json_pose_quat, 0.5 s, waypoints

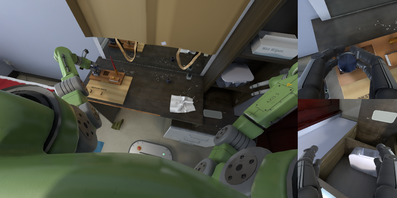R 512 -503 295, 39 -39 -84, -11 88 -46, 126, tips 18 -74 147, 18 74 147, -18 74 147, -18 -74 147. L 609 552 87, 50 -18 -85, -32 -95 1, 10, tips 18 13 147, 18 -13 147, -18 -28 147, -18 28 147. Base. Camera 95 15 763, 44 10 -89, 22 -98 0
{"right": {"position": [0.512, -0.503, 0.295], "rotation": [0.181, -0.099, 0.953, -0.222], "gripper": 0.126, "thumb": [0.018, -0.074, 0.147], "index": [0.018, 0.074, 0.147], "middle": [-0.018, 0.074, 0.147], "ring": [-0.018, -0.074, 0.147]}, "left": {"position": [0.609, 0.552, 0.087], "rotation": [0.048, 0.949, -0.154, 0.272], "gripper": 0.010, "thumb": [0.018, 0.013, 0.147], "index": [0.018, -0.013, 0.147], "middle": [-0.018, -0.028, 0.147], "ring": [-0.018, 0.028, 0.147]}, "base": [0.000, 0.000, 0.000]}

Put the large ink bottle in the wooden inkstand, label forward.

{"right": {"rotation": [0.181, -0.099, 0.953, -0.221]}, "left": {"position": [0.608, 0.552, 0.086], "rotation": [0.047, 0.949, -0.154, 0.272], "gripper": 0.034, "thumb": [0.018, 0.031, 0.147], "index": [0.018, -0.024, 0.147], "middle": [-0.018, -0.041, 0.147], "ring": [-0.018, 0.041, 0.147]}}
